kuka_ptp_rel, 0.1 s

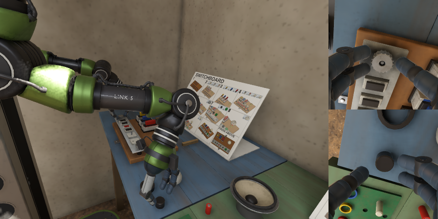R joints 17 -20 100 -25 -112 -40, 244 -316 865, 0 0 -100, 94 34 0, 34, tips 0 -26 146, 12 25 146, -12 25 146. L joints -17 -32 111 -20 -43 -149, 303 180 885, 0 0 -100, 100 7 0, 29, tips 0 24 145, 12 -23 146, -12 -23 146. Torso joints 806. Base. Camera 73 -599 1226, 49 79 -36, 85 -52 3

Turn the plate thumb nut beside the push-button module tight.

R: GRIP(33.9)
L: PTP_REL {A1 -1.52, A2 0.45, A3 -0.15, A4 -3.69, A5 -2.77, A6 6.75}
L: GRIP(30.7)
